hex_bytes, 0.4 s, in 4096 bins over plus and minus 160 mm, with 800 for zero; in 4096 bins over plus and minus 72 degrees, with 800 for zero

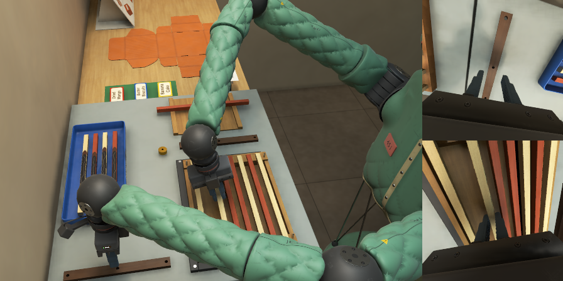R 24 919 803, 25 97 2, 96 -25 15, 13. L -226 889 594, 0 100 0, -17 0 99, 40. Camera 966, 0 67 75, 100 0 0

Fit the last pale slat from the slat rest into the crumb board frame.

7F87EA81E83C81380CF00800800800800800800A37
